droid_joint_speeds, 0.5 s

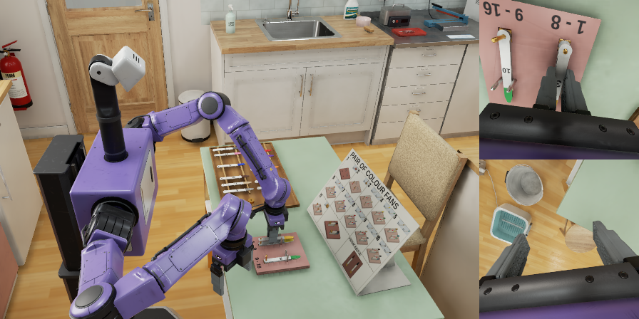R joints 152 78 48 125 -27 -123 129, 382 -317 1052, 1 0 -100, 68 74 0, 94. L joints 121 -2 34 83 -21 -58 71, 522 31 849, -1 0 -100, -15 99 0, 13. Torso joints 716. Base. Camera 372 -1056 1910, 3 83 -56, 100 -3 1

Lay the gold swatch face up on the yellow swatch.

[0.01, 0.01, 0.00, 0.01, 0.00, -0.01, 0.01, 0.00, -0.02, -0.01, -0.01, -0.01, 0.00, 0.02, 0.00, 0.70, 0.000, 0.000, 0.000, 0.000]
